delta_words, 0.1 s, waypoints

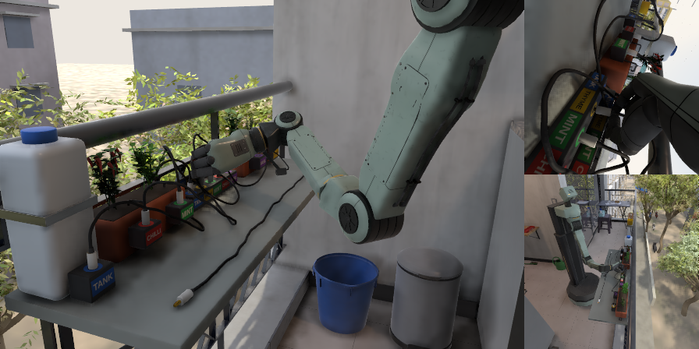R -169 294 1014, -82 40 41, -45 -2 -89, 0, tips 21 53 125, 26 62 129, 8 54 75, -14 52 68. Base. Camera 371, 0 28 96, 100 0 0

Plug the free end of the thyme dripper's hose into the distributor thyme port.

R right 14 down 15 near 7 tipaway 0t507524483i505476480m500500501r500499500 B500500500
